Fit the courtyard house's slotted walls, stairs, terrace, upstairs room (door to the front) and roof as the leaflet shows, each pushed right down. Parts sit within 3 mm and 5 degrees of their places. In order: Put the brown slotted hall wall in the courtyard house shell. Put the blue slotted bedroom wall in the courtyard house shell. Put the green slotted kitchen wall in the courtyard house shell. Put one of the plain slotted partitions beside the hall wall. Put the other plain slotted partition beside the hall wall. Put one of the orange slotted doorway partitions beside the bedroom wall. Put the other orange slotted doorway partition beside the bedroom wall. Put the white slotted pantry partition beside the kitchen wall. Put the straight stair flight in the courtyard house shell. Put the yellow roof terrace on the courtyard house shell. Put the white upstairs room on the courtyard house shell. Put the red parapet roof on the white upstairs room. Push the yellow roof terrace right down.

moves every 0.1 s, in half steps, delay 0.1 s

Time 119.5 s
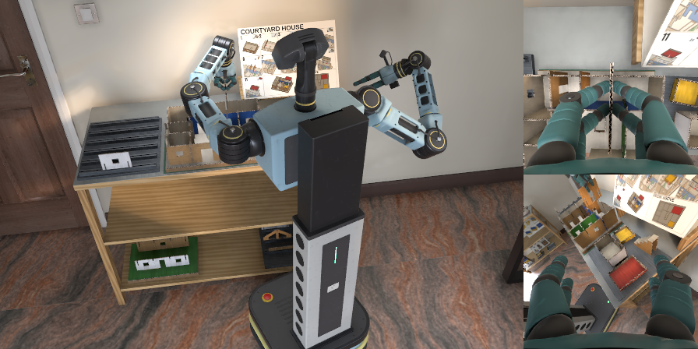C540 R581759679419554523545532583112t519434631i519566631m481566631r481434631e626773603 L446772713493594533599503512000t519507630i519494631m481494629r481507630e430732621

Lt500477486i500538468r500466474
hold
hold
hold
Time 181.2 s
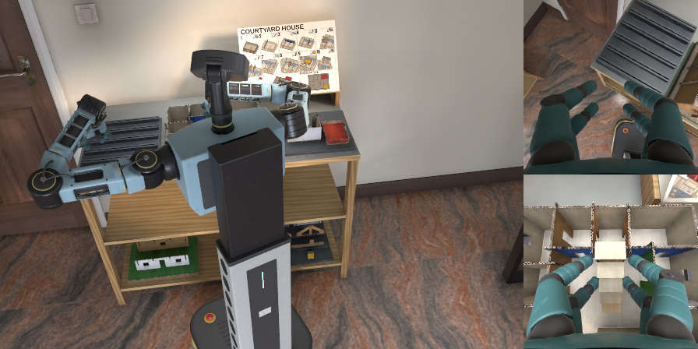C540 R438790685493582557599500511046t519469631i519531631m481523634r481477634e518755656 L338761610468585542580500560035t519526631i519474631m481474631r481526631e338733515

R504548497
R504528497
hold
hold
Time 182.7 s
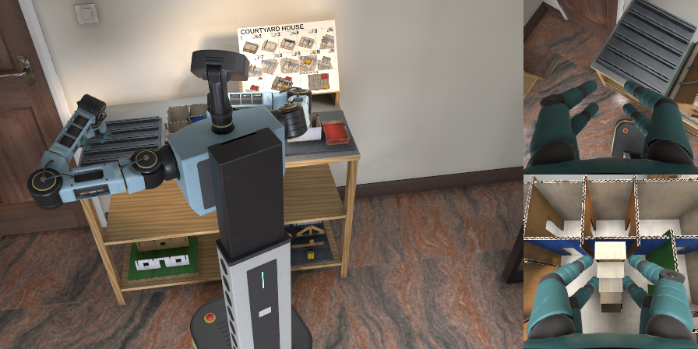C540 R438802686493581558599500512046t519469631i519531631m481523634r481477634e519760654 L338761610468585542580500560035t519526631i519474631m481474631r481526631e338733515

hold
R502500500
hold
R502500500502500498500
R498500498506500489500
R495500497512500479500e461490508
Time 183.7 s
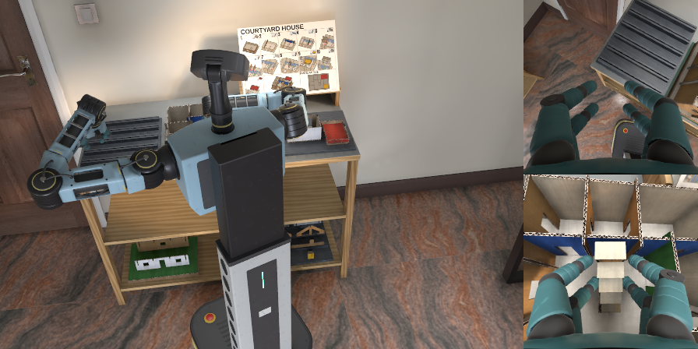C540 R438803686501578562599490511046t519469631i519531631m481523634r481477634e514758655 L337761610468585542580500560035t519526631i519474631m481474631r481526631e338733515

R498500492
R501500496498500502500
R506504499495500507500
R509506502492500512500
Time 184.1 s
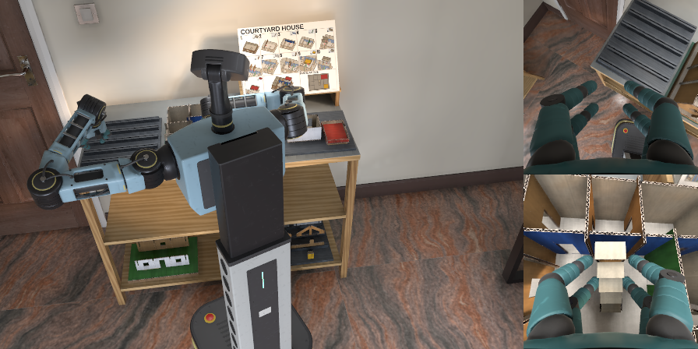C540 R437803685501578562599490511046t519469631i519531631m481523634r481477634e513758655 L338761610468585542580500560035t519526631i519474631m481474631r481526631e338733515

R511508504491500514500
R511510504493500514500
R509512504
R507514503
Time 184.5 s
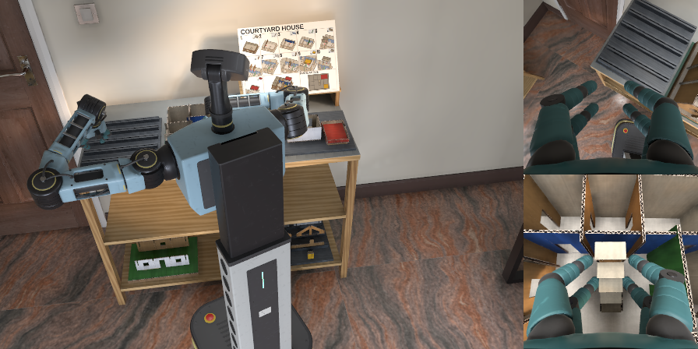C540 R438805686496581559599497512046t519469631i519531631m481523634r481477634e517758655 L338761610468585542580500560035t519526631i519474631m481474631r481526631e338733515

R505512503
R504510501
hold
hold
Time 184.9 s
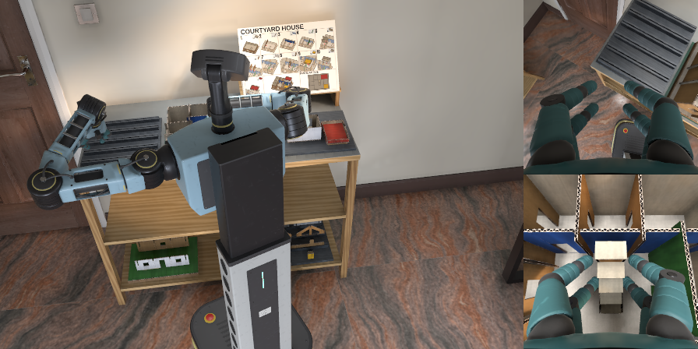C540 R439806686494581558599499512046t519469631i519531631m481523634r481477634e518759654 L338761610468585542580500560035t519526631i519474631m481474631r481526631e338733515

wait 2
Rm500495499r500505499
R504500501m500498500r500502500
R504494501t500499500i500501500m500501500r500499500
R502486500t500497500i500503500m500503500r500497500
R502470500t500494500i500506500m500505499r500495499
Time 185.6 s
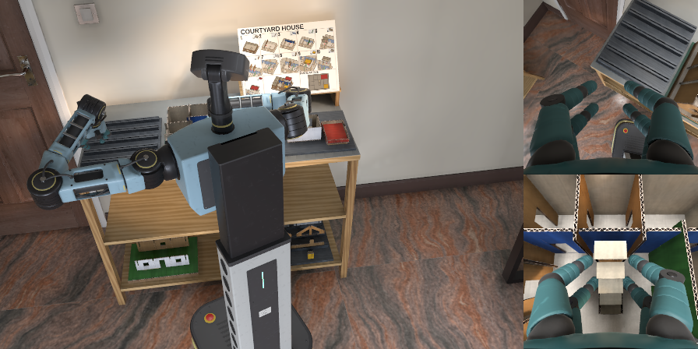C540 R439807686494581558599499512047t519469631i519531631m481524634r481476634e519759654 L338761610468585542580500560035t519526631i519474631m481474631r481526631e338733515

R502450498t500495500i500505500m500514498r500486498
R502424498t500501500i500501500m500511498r500490498
R502406498i500498500m500506498r500494498
R509392502r500500499
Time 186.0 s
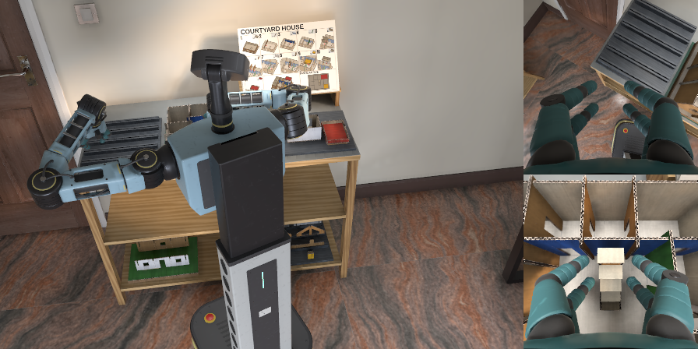C540 R439798686494581558599499512055t519465631i519536631m481535633r481465632e519755655 L338761610468585542580500560035t519526631i519474631m481474631r481526631e338733515

R520392508500502500500t500501500m500499499
R554416524500504500500m500499499
R589450539498506500500
R616482552498508500500
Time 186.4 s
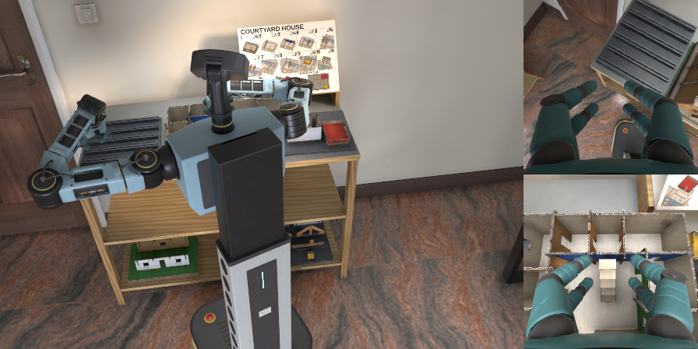C540 R443783688494581558599499511051t519467631i519534631m481534631r481465632e524749656 L337761610468585542580500560035t519526631i519474631m481474631r481526631e338733515

R632502559498510500500
R636512560498510498500
R638516560498512498500
R636516560498512498500
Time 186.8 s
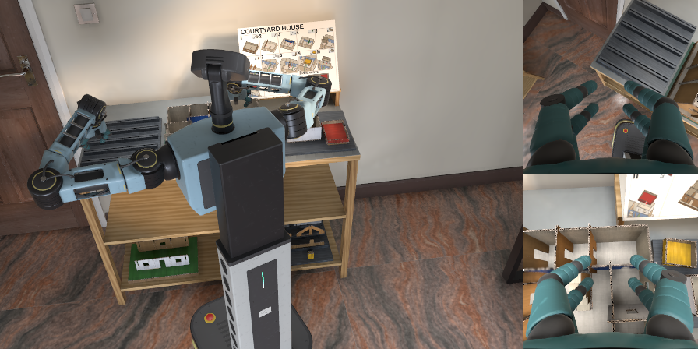C540 R464783698497582557600500506051t519467631i519534631m481534631r481465632e541747650 L338761610468585542580500560035t519526631i519474631m481474631r481526631e338733515

R636516560498512500500
R638516560498510500500
R638516560498510500500
R638516560498510500500
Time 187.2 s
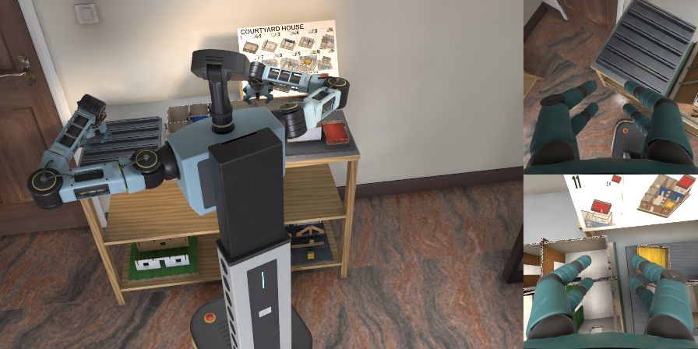C540 R483785707500583556600500501051t519467631i519534631m481534631r481465632e552744643 L338761610468585542580500560035t519526631i519474631m481474631r481526631e338733515

R634520559498510500500
R616538550500508500500
R591558539500508500500
R558578523
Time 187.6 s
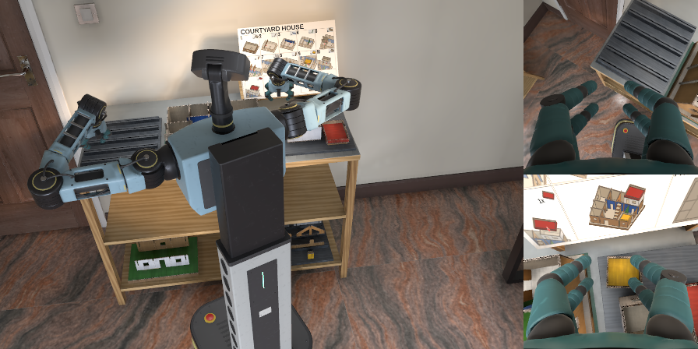C540 R506790717503584555600500495051t519467631i519534631m481534631r481466632e561741635 L338761610468585542580500560035t519526631i519474631m481474631r481526631e338733515

R531588510
R511580502
R502566498
R500540498
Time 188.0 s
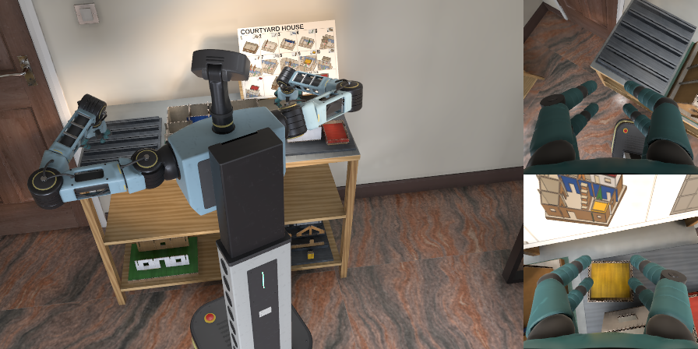C540 R511802720504584554600500493051t519467631i519534631m481534631r481466632e561743634 L338761610468585542580500560035t519526631i519474631m481474631r481526631e338733515

R500520498
hold
hold
hold
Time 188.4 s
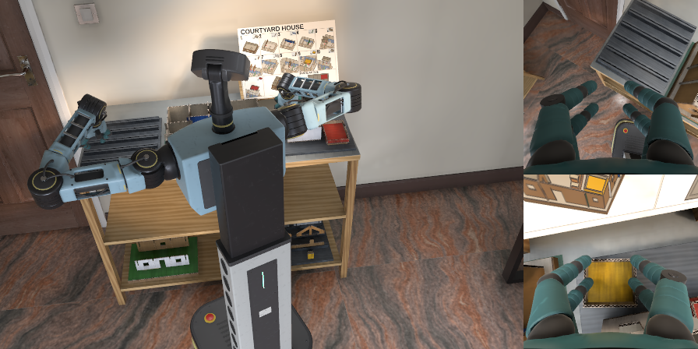C540 R511807720504584555600500493051t519467631i519534631m481534631r481466632e560744635 L338761610468585542580500560035t519526631i519474631m481474631r481526631e338733515

R500500498t500494500i500506500m500506500r500495499
R499504496t500482500i500518500m500518500r500483499
R499508496t500471500i500529500m500529500r500472500
R499512496t500477500r500475500
R499512496t500487499i500515499
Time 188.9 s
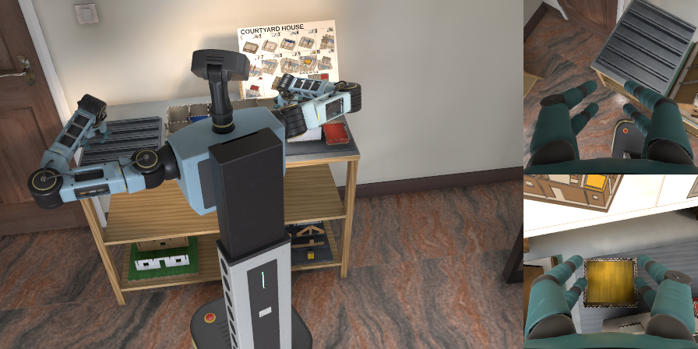C540 R511808719504584555600500493094t519444632i519554632m481554632r481446632e560744635 L338761610468585542580500560035t519526631i519474631m481474631r481526631e338733515

R500514498r500494499
R500514498
R500514498t500499500
R500514498
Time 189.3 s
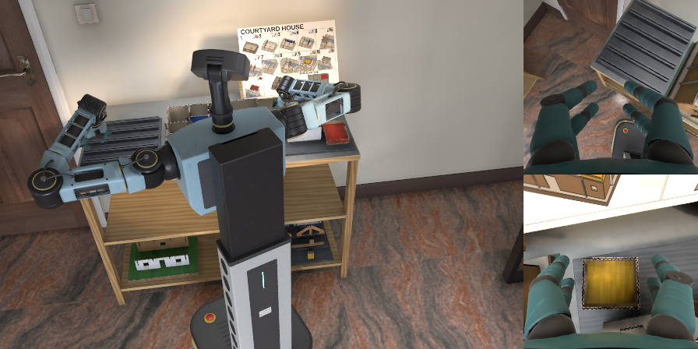C540 R511810719504584555600500493111t519437631i519563631m481563631r481436631e560745635 L338761610468585542580500560035t519526631i519474631m481474631r481526631e338733515

R500514498
R500514498
R502514498
R502514498
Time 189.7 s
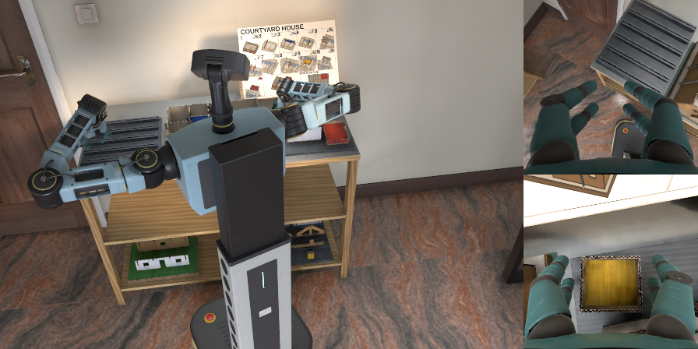C540 R511813719504584555600500493112t519436631i519564631m481564631r481436631e559746636 L338761610468585542580500560035t519526631i519474631m481474631r481526631e338733515

R502512498
hold
hold
hold
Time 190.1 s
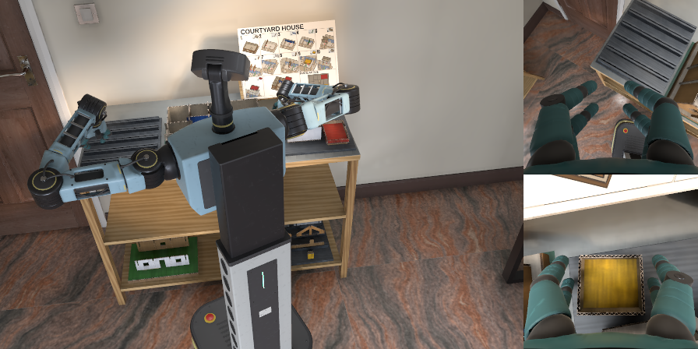C540 R511815719504584555600500493112t519436631i519564631m481564631r481436631e559746636 L338761610468585542580500560035t519526631i519474631m481474631r481526631e338733515

hold
Rm500499500
Rm500491502r500508502
Rm500491503r500509503
Rm500491503r500509503
Rm500491502r500509502
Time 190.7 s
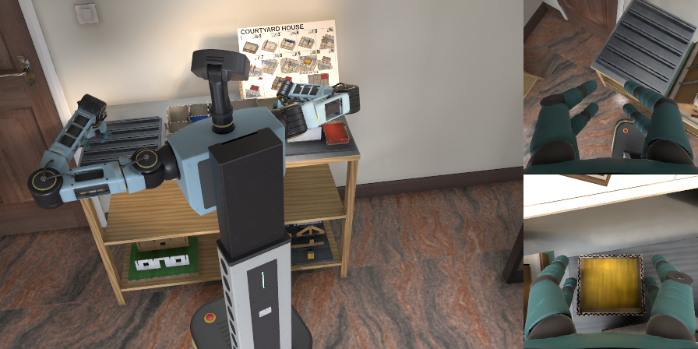C540 R511815719504584555600500493112t519436631i519564631m481558632r481441633e559746636 L338761610468585542580500560035t519526631i519474631m481474631r481526631e338733515

Rm500491502r500509502
Rm500491502r500509502
Rm500491502r500509502
hold
Rm500491501
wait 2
R500488498
R500476498
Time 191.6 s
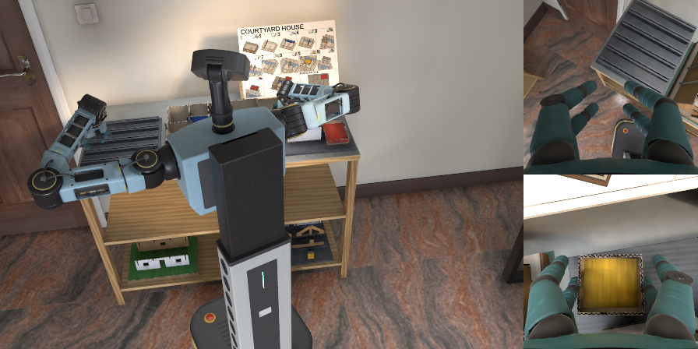C540 R511815719504584555600500493112t519436631i519564631m481553634r481446634e559746636 L338761610468585542580500560035t519526631i519474631m481474631r481526631e338733515

R500462498
R502452498
R500428498
R500404500
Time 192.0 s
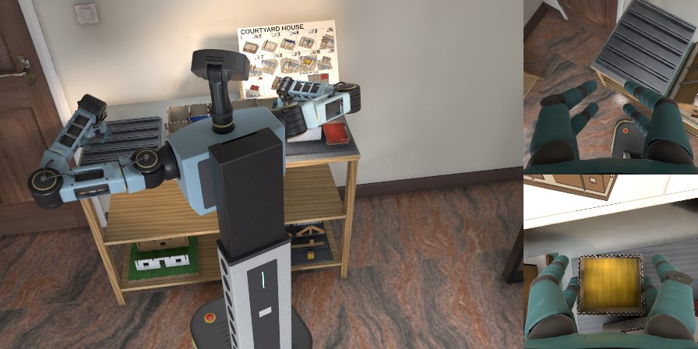C540 R511810719504584555600500493112t519436631i519564631m481553634r481446634e560745635 L338761610468585542580500560035t519526631i519474631m481474631r481526631e338733515

R500380498
R495368497500496500500
R476380484500486500500
R454404473500474500500
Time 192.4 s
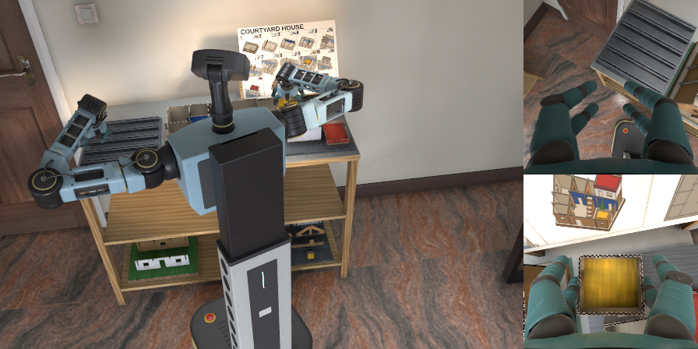C540 R510793719504584555600500494112t519436631i519564631m481553634r481446634e562741634 L338761610468585542580500560035t519526631i519474631m481474631r481526631e338733515

R433442462500462500500
R420474455498454500500
R413494452498450500500
R411502451500450500500
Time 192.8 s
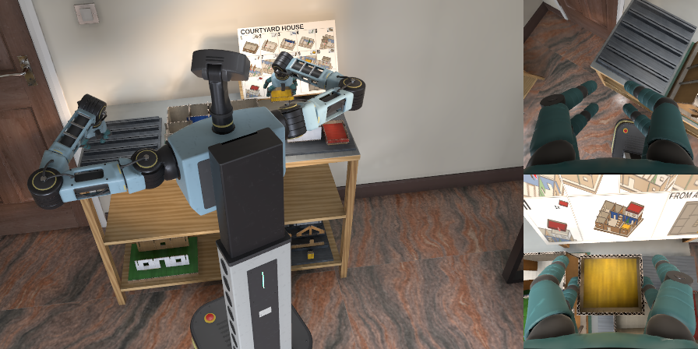C540 R501782714494584555599500511112t519436631i519564631m481553634r481446634e562739633 L338761610468585542580500560035t519526631i519474631m481474631r481526631e338733515

R411504451500448500500
R411506451500450500500e491502514
R413506452498450502500
R418504455498454502500
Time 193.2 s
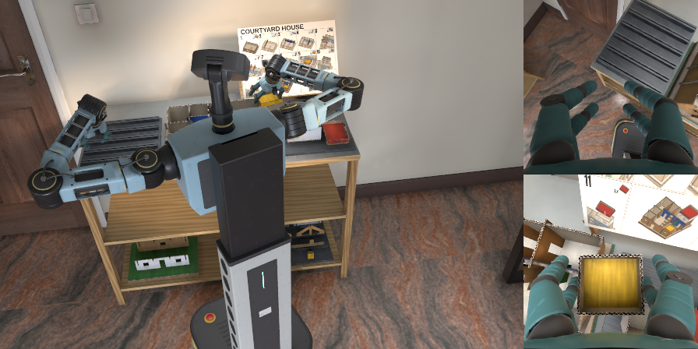C540 R487782707480584551592499538112t519436631i519564631m481553634r481446634e561740635 L338761610468585542580500560035t519526631i519474631m481474631r481526631e338733515

R435504462498462502500
R454502473500472500500
R474500483
hold
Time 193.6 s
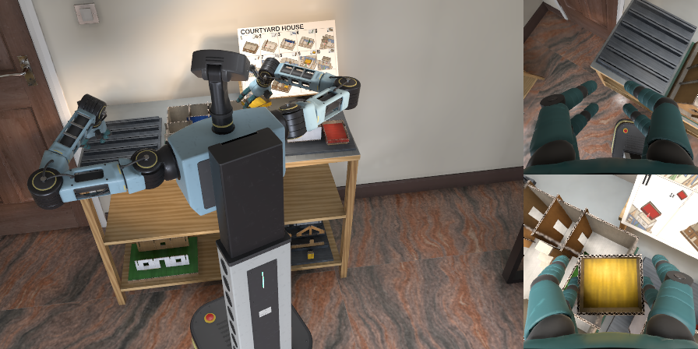C540 R474783700468584544581500559112t519436631i519564631m481553634r481446634e558741638 L338761610468585542580500560035t519526631i519474631m481474631r481526631e338733515

hold
R500500498
R500500498
hold
hold
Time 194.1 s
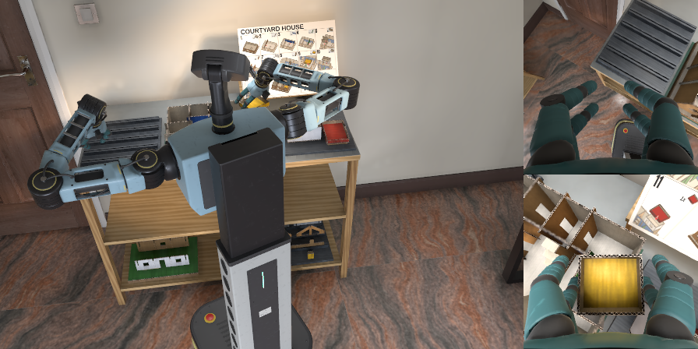C540 R473783700467584544580500560112t519436631i519564631m481553634r481446634e558741638 L338761610468585542580500560035t519526631i519474631m481474631r481526631e338733515

B501506494
B502516484
B504527472
R493496495500500500500 B506537462
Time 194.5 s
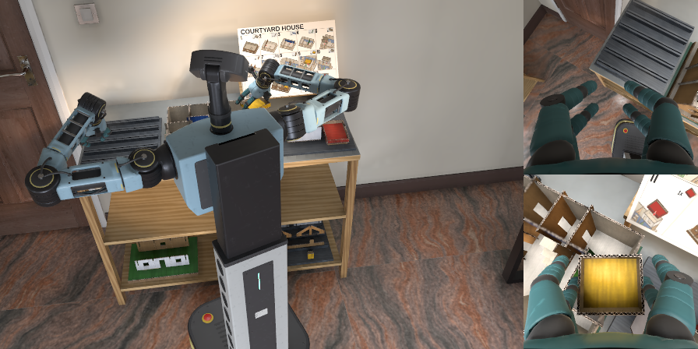C540 R475783697469584545582500557112t519436631i519564631m481553634r481446634e556741632 L336761614470585544583500556035t519526631i519474631m481474631r481526631e331733518

B507547452
B509554445
B510558439
B511561436
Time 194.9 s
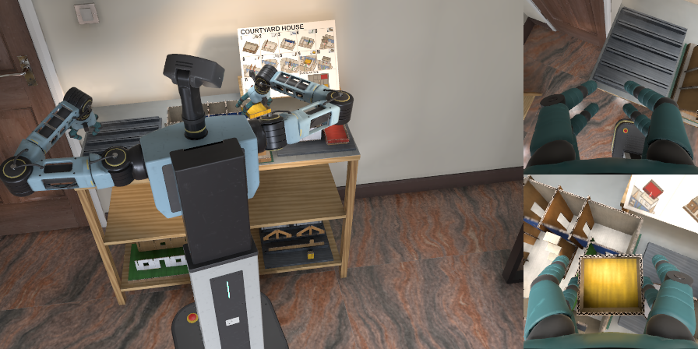C540 R476783689475584549589500545112t519436631i519564631m481553634r481446634e549741616 L326761625476585547590500544035t519526631i519474631m481474631r481526631e313733529

B511563435
B511562436
B511559440
B510553445
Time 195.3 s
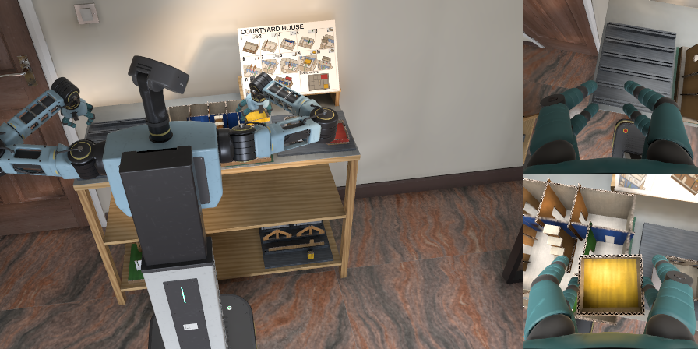C540 R476783676487584553597500525112t519436631i519564631m481553634r481446634e530741586 L316761646487585551597500524035t519526631i519474631m481474631r481526631e280733558

B508546452
B506537461
B504527472
B502516483
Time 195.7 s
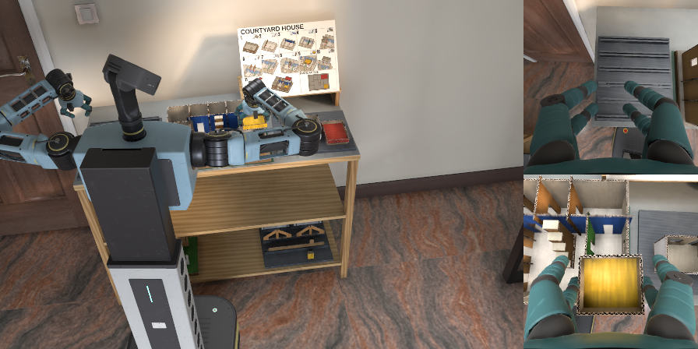C540 R475783669493584554599500513112t519436631i519564631m481553634r481446634e518741573 L313761659494585552599500512035t519526631i519474631m481474631r481526631e266733576

hold
hold
hold
hold
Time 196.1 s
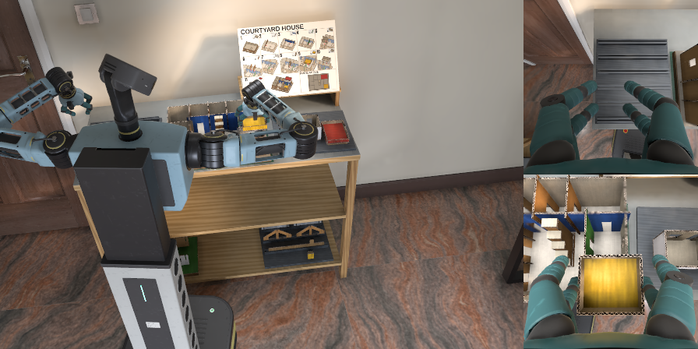C540 R476783668494584554599500511112t519436631i519564631m481553634r481446634e517741572 L314761660494585553599500511035t519526631i519474631m481474631r481526631e265733577

hold
R490506498
R485516498
R483528496
